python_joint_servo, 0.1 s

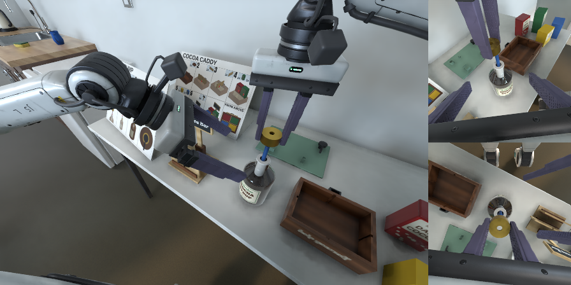R joints 109 22 -84 92 -71 102 -99, 432 -67 253, 0 0 -100, 14 99 0, 42. L joints 84 54 -71 130 -87 54 4, 396 18 228, 23 -72 -66, -95 -30 0, 128. Torso joints 319. Camera 150 14 491, 70 12 -70, 17 -99 0
right.servo_j([1.905, 0.387, -1.466, 1.603, -1.244, 1.785, -1.730])
right.gripper.move(0.042)
left.servo_j([1.457, 0.947, -1.236, 2.267, -1.517, 0.946, 0.069])
left.gripper.move(0.128)
torso.move(0.319)

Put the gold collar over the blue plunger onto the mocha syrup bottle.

right.servo_j([1.901, 0.391, -1.466, 1.627, -1.242, 1.779, -1.711])
right.gripper.move(0.032)
